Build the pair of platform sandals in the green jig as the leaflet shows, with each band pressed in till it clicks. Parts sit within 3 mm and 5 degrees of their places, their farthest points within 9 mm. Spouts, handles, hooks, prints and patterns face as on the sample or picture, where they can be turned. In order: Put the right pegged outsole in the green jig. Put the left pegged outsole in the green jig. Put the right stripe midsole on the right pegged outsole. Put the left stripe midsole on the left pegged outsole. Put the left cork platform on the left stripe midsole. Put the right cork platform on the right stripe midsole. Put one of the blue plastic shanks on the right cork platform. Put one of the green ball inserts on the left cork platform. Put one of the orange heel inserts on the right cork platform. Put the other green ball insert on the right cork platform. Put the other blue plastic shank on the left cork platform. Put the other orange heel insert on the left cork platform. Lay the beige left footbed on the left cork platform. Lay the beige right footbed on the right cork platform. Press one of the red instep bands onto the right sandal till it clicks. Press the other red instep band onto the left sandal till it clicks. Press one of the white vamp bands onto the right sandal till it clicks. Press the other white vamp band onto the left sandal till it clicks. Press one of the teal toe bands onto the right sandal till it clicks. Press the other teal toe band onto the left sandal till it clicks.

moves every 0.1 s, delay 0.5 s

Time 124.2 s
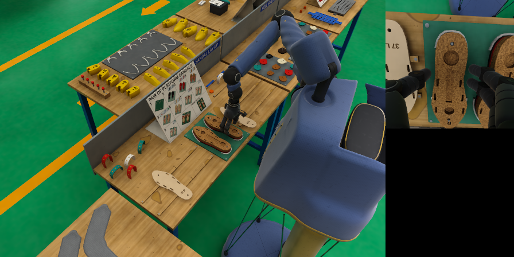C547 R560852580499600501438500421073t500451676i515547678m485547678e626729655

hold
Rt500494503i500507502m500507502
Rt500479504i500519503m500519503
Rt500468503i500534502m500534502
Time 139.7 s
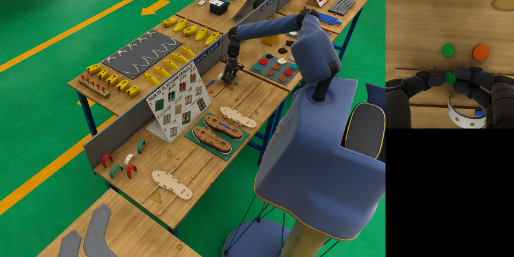C547 R570863695500600500439500421013t500481658i515515660m485516659e659727653

R499486495t500501500
R495481484i500499500m500499500
R490479471
R486484460
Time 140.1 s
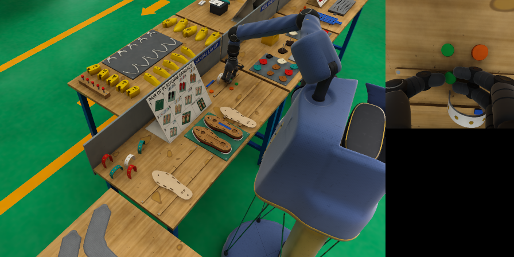C547 R570862695500600500439500421012t500481658i515515660m485516660e659726653

R482490452t500502499i500499500m500499500e492497502
R481494450e488497503
R480495449e486499503
R482496449e485502503
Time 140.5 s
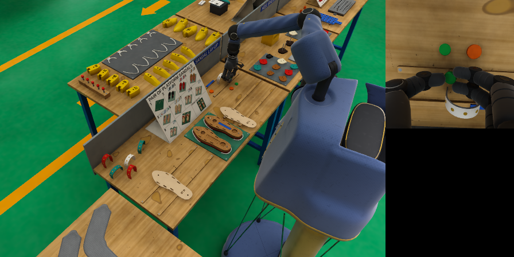C547 R569858692500600500439500421011t500481658i515515660m485515660e661725653

R481495449m500498499e482502503
R482496449e480501503
R481496449e477500503
R481496449e474501503
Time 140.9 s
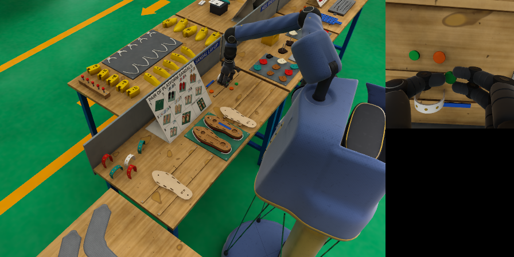C547 R561853673500600501439501421011t500481659i515514660m485515660e659724653

R481496449e473501502
R481495449e470500502
R481495449
R481496450
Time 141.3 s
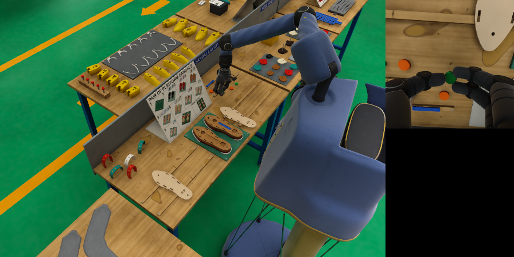C547 R553852651500600501439501421011t500481659i515514660m485515660e652724654

R481496449
R482496449499499499500
R482496449e457500496
R481496450499500500500e457500494
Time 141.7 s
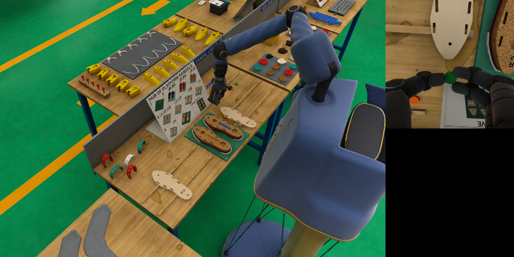C547 R544850629500600501439501421011t500481659i515514660m485515660e640723655

R481496450e458501493
R481497450
R482499452
R486506460
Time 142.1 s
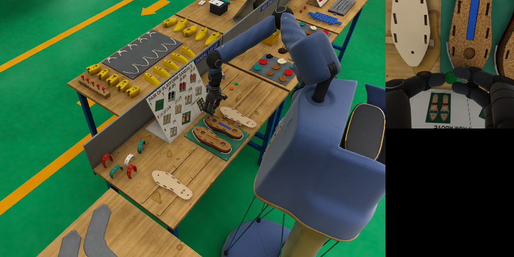C547 R535849607500600501440501420011t500481659i515514660m485515660e622725655

R490512471
R494514484e486510495
R499512493e495506498
R501506497
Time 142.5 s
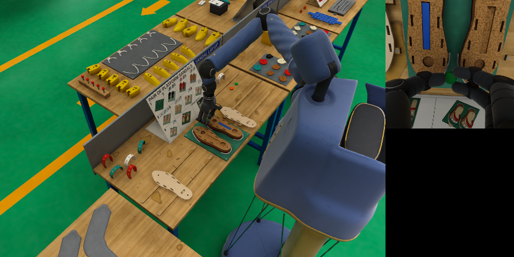C547 R526848585500600500440500420011t500481659i515514660m485515660e601725651

hold
Rt500502499i500498499m500499500
R500499499
hold
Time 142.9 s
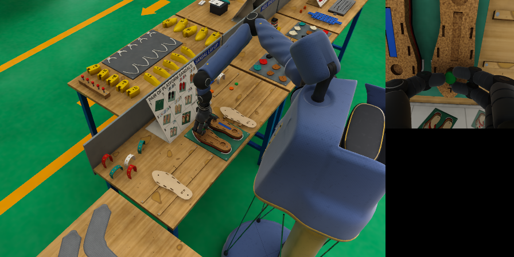C547 R521853572501600500440500420011t500481659i515514660m485515660e587729647

hold
R501501499
R500503500501500500500i500499500
R500503500t500501500i500499500m500499500
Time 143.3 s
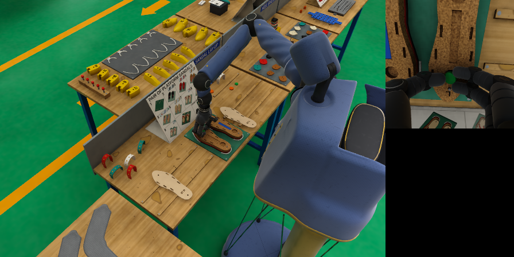C547 R521855572500600500440500420011t500481659i515514660m485515660e587730647

R500502499t500499500i500501500m500501500
R500501498t500498500i500502500m500503500
Rt500496500i500504500m500504500
Rt500496500i500504500m500504500
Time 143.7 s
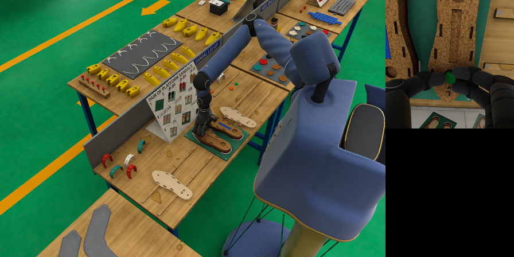C547 R521856572500600500440500420010t500481659i515514660m485515660e587730647

Rt500496500i500504500m500504500
Ri500503500
Rt500497501
Ri500502501m500502501
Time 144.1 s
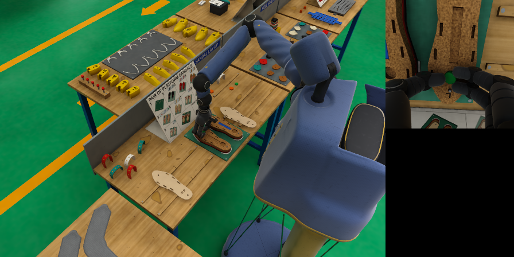C547 R521857572500600500440500420012t500480658i515514660m485515660e586731646

hold
R501498499
R501494499
R502489501500501501500i500499500m500500501
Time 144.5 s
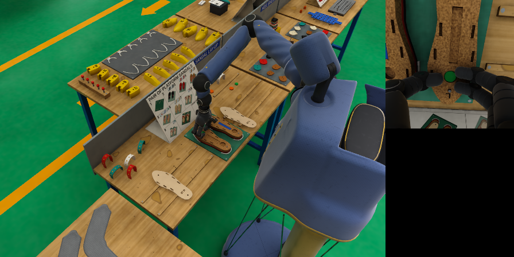C547 R521857572500600500440500420020t500476658i515519659m485520659e586731646

R506486510500502501500t500502500i500501500m500499500
R511488520500504501500t500498500i500505500m500504500
R516493532500507501500t500495500i500509500m500507500
R521497541500508501500m500507500e553497514
R523499546499509501500e557495512
R523500547499509501500e558496510
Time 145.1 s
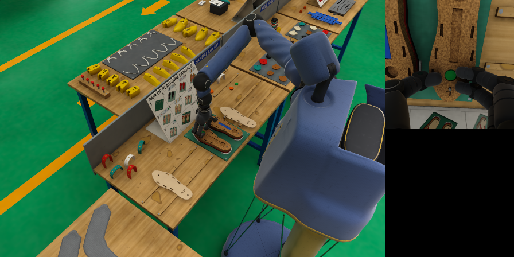C547 R521855572500600500439500421023t500475659i515520660m485521660e587730647

R523500546500509501500
R523499545500509501500
R523500546500509501500
R524500547500509502500e550500499
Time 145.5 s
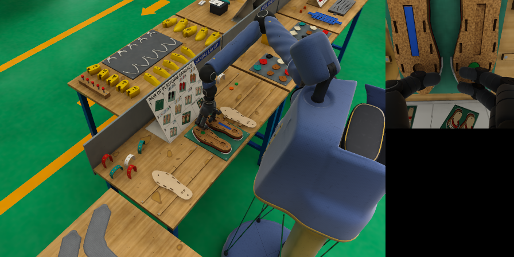C547 R528852586498600500432499426033t500471659i515526660m485526660e605728652

R523500547500509502500e547497498
R523499546500509501500
R523499546500509501500
R523500546500509501500
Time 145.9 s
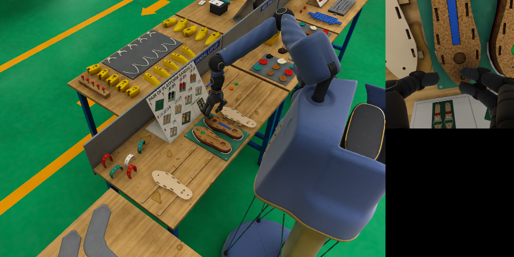C547 R538852607496600499423497437035t500470659i515528660m485528660e629726655

R524500546499509501500
R523499547499509501500
R523499547500509502500
R523500546500509501500e523497495
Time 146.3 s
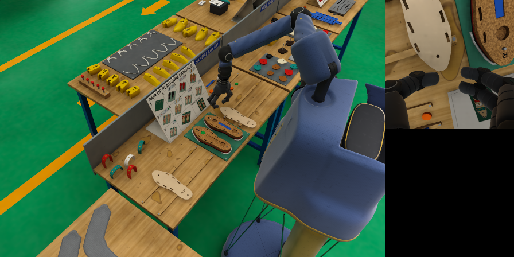C547 R549853629494600499415494448035t500470659i515528660m485528660e650726655

R523499545500509501500
R520499543500509501500
R518503535500507501500
R512506525500505501500
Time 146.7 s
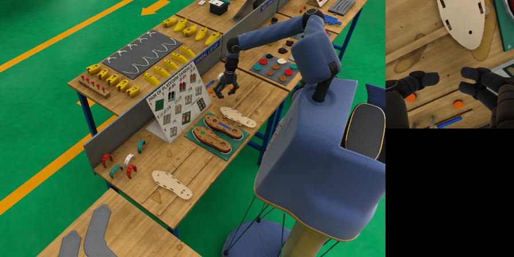C547 R559853650492600497409492460035t500470659i515528660m485528660e666726652

R506508512
R501508502501501500500
R500504499
hold
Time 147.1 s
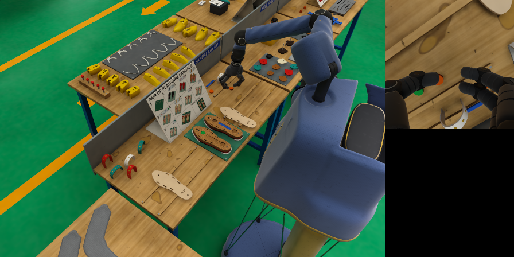C547 R569854671490599497404490474035t500470659i515528660m485528660e675726650

hold
R500499498
hold
hold
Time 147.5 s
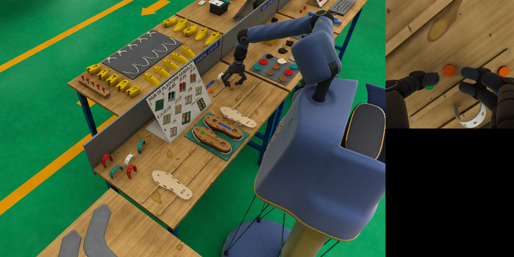C547 R572858678489599497403489478035t500470659i515528660m485528660e676727649

R500502499
R500506499
R500510498
R500513498t500507500i500496500m500495500
